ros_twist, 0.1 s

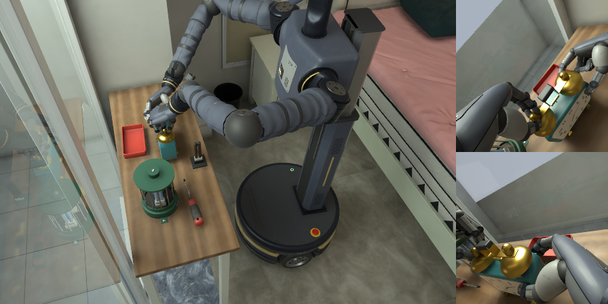R 566 -68 88, -9 88 -46, 99 10 0, 52, tips 16 13 124, 24 80 126, 7 80 125, -10 43 56, -22 42 51. L 554 50 154, 0 1 -100, -96 29 0, 8, tips 16 -35 124, 24 -58 126, 6 -59 125, -10 -41 58, -21 -40 52. Base. Camera 517 990 1124, -13 -63 -77, -98 18 1

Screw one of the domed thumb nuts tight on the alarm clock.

right_twist: {linear: {x: 0.000, y: 0.000, z: 0.000}, angular: {x: 0.00, y: 0.00, z: 0.00}}
right_gripper: {position: 0.038}
right_thumb: {thumb_x: 0.000, thumb_y: 0.000, thumb_z: 0.000}
right_index: {index_x: 0.000, index_y: 0.000, index_z: 0.000}
right_middle: {middle_x: 0.000, middle_y: 0.000, middle_z: 0.000}
right_ring: {ring_x: 0.000, ring_y: 0.000, ring_z: 0.000}
right_little: {little_x: 0.000, little_y: 0.000, little_z: 0.000}
left_twist: {linear: {x: 0.000, y: 0.003, z: -0.003}, angular: {x: 0.00, y: 0.01, z: -1.21}}
left_gripper: {position: 0.000}
left_thumb: {thumb_x: 0.000, thumb_y: 0.000, thumb_z: 0.000}
left_index: {index_x: 0.000, index_y: 0.000, index_z: 0.000}
left_middle: {middle_x: 0.000, middle_y: 0.000, middle_z: 0.000}
left_ring: {ring_x: 0.000, ring_y: 0.000, ring_z: 0.000}
left_little: {little_x: 0.000, little_y: 0.000, little_z: 0.000}
cmd_vel: {linear: {x: 0.000, y: 0.000}, angular: {z: 0.00}}
